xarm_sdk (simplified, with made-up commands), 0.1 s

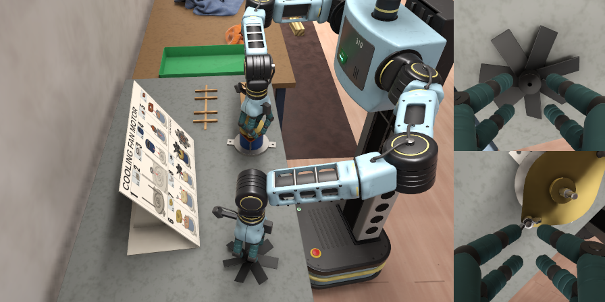R 420 69 124, 0 0 -100, -87 -49 0, 14, tips 19 -15 131, 19 15 131, -19 15 131, -19 -15 131. L 512 425 62, 0 0 -100, -49 -87 0, 32, tips 19 24 131, 19 -24 131, -19 -24 131, -19 24 131. Base. Camera 623 884 866, -10 -70 -70, -99 17 -3
right.set_servo_cartesian([420.1, 68.5, 123.9, 180.0, -0.1, -60.7])
right.set_gripper_position(109)
right.move_thumb(18.9, -15.3, 131.2)
right.move_index(18.6, 15.2, 131.2)
right.move_middle(-18.6, 14.8, 131.3)
right.move_ring(-18.6, -14.9, 131.2)
left.set_servo_cartesian([511.8, 425.4, 62.4, -179.8, 0.1, -29.4])
left.set_gripper_position(243)
left.move_thumb(18.6, 24.0, 131.3)
left.move_index(18.6, -24.1, 131.3)
left.move_middle(-18.6, -23.9, 131.2)
left.move_ring(-18.6, 24.1, 131.3)
base.move(0.0, 0.0, 0.0)

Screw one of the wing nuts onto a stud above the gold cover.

right.set_servo_cartesian([412.4, 58.8, 124.3, 179.9, -0.1, -23.7])
right.set_gripper_position(104)
right.move_thumb(18.4, -14.8, 130.9)
right.move_index(18.6, 15.1, 131.2)
right.move_middle(-18.6, 14.7, 131.3)
right.move_ring(-18.6, -14.8, 131.2)
left.set_servo_cartesian([511.8, 425.5, 62.3, -179.8, 0.1, -29.4])
left.move_thumb(18.6, 23.8, 130.6)
left.move_index(18.6, -23.8, 131.4)
left.move_middle(-18.6, -23.8, 131.4)
left.move_ring(-18.6, 23.7, 131.4)
base.move(0.2, -0.1, 0.0)
